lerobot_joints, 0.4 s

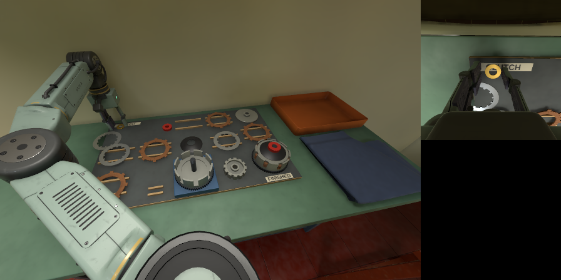R joints -53 103 91 56 -102 -96 -3, 823 275 880, 0 -1 -100, 0 -100 1, 42. Torso joints 583. Base. Camera 235 -15 1314, 69 -13 -71, -18 -98 0
{"j1.pos": -53.2, "j2.pos": 102.8, "j3.pos": 91.3, "j4.pos": 55.6, "j5.pos": -101.6, "j6.pos": -96.1, "j7.pos": -3.0, "grip.pos": 35, "t1.pos": 582.8, "forward.pos": 0.0, "left.pos": 0.0, "turn_left.pos": 0.0}

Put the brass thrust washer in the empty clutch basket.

{"j1.pos": -52.9, "j2.pos": 102.1, "j3.pos": 91.2, "j4.pos": 51.3, "j5.pos": -100.5, "j6.pos": -96.5, "j7.pos": 0.9, "grip.pos": 35, "t1.pos": 582.7, "forward.pos": 0.0, "left.pos": 0.0, "turn_left.pos": 0.0}
